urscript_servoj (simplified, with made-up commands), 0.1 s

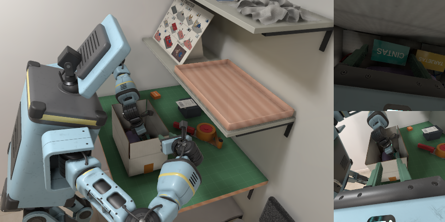R joints 105 73 -79 119 -33 52 -64, 410 -173 1124, -1 93 -38, 100 1 0, 36. L joints 116 31 -119 123 -125 67 100, 433 116 866, 36 -3 -93, -6 -100 1, 99. Torso joints 449. Base. Camera 23 -946 1861, 36 73 -58, 92 -39 7
right: servoj([1.8269, 1.2772, -1.3751, 2.0692, -0.5751, 0.9046, -1.1145])
right: rq_move(172)
left: servoj([2.0262, 0.5384, -2.0827, 2.1538, -2.1850, 1.1685, 1.7519])
left: rq_move(25)
set_torso([0.449])
set_base([0.000, 0.000, 0.0000])

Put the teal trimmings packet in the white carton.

right: servoj([1.8275, 1.2781, -1.3749, 2.0701, -0.5751, 0.9045, -1.1145])
left: servoj([2.1434, 0.5626, -2.0298, 2.2071, -2.0368, 1.2017, 1.7091])
